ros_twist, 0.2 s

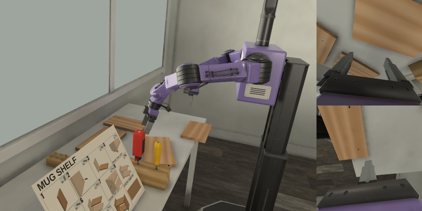R 390 -251 902, 0 -1 -100, 100 0 0, 0. L 561 152 870, 27 10 -96, -45 89 -3, 90. Base. Camera 191 1368 1458, 23 -91 -34, -96 -27 7

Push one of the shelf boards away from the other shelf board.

right_twist: {linear: {x: 0.000, y: 0.000, z: 0.000}, angular: {x: 0.00, y: 0.00, z: 0.00}}
right_gripper: {position: 0.000}
left_twist: {linear: {x: 0.055, y: 0.034, z: -0.115}, angular: {x: 0.07, y: -0.02, z: -0.25}}
left_gripper: {position: 0.090}
cmd_vel: {linear: {x: 0.000, y: 0.000}, angular: {z: 0.00}}
